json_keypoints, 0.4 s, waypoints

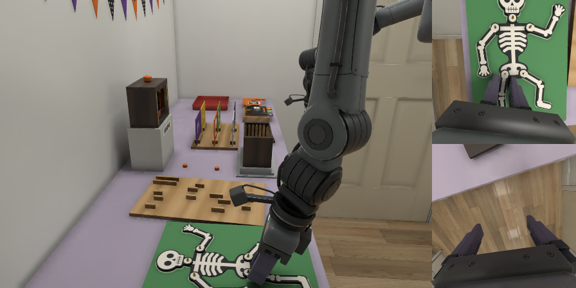R 391 27 23, 0 1 -100, 57 -82 -1, 94. L 109 682 28, 29 16 -94, 47 -88 0, 24. Base. Camera -149 1039 441, 66 -65 -37, -70 -71 -1
{"right": {"points": [390.3, 25.6, 142.6, 357.9, 73.7, 23.0, 423.1, -19.8, 22.1]}, "left": {"points": [74.3, 663.4, 140.8, 119.5, 662.7, 27.4, 98.5, 702.0, 27.6]}, "base": [0.0, 0.0, 0.000]}

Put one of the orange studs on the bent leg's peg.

{"left": {"points": [74.3, 662.6, 148.8, 120.6, 659.8, 35.4, 97.3, 703.5, 35.6]}}
